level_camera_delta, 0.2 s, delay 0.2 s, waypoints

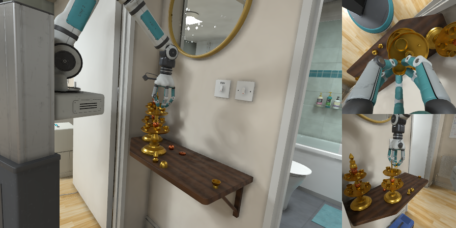R -37 117 1009, -6 100 6, 80 1 60, 26, tips 0 -20 147, 21 -7 146, 13 18 146, -13 18 146, -21 -6 147. Base. Camera 384, 1 16 99, 100 -9 0

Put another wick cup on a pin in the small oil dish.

R501502500500500500486t500509496i488502494m492491495r508491494l513504494 B500500500
